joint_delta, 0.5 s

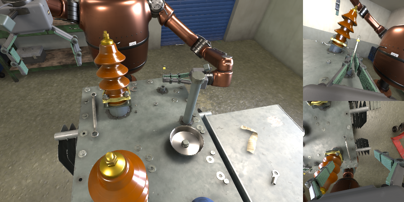R joints 115 58 -92 54 -66 108 -160, 615 -268 287, 0 0 -100, 0 -100 0, 138. L joints 37 44 -13 85 141 -90 -69, 528 144 78, -30 -95 0, -95 30 -1, 8. Torso joints 532. Camera 1102 -116 594, -65 21 -73, 30 95 1

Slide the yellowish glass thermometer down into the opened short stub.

L497496498493495496492492
